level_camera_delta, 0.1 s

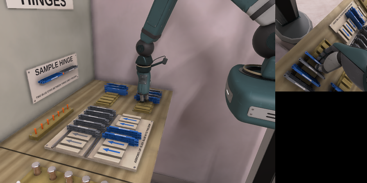R 60 375 787, 16 80 58, -22 60 -77, 13, tips 15 33 124, 24 61 125, 6 61 125. Base. Camera 414, 2 41 91, 100 -4 0

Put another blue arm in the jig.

R500505500500500500501t500500500i500500500m500500500 B500500500
